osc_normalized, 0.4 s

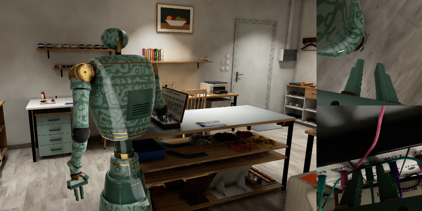R 273 -595 864, -25 -60 -76, 93 -37 -1, 23. L 105 260 554, -19 0 -98, -1 100 0, 20. Base. Camera -1199 869 1404, 70 -68 -20, -69 -72 1

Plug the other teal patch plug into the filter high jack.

[0.051, 0.128, 0.286, -0.011, -0.003, 0.113, 0.58, 0.000, 0.000, 0.000, 0.000, 0.000, 0.000, 0.64, 0.000, 0.000, 0.000]
